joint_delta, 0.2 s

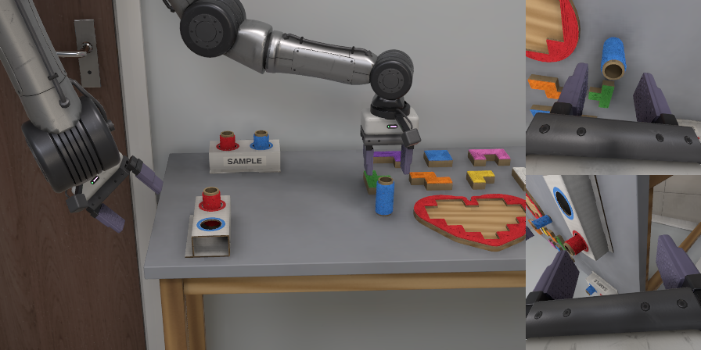R joints 21 2 -123 88 -25 -93 25, 137 70 68, 70 13 -70, -69 -13 -71, 94. L joints 30 1 -5 52 3 -82 104, 569 217 100, 0 0 -100, -98 -18 0, 56. Torso joints 583. Base. Camera 545 -1085 685, -14 89 -42, 99 15 -1

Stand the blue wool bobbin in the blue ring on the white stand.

L513497501444499543498500 B500500500
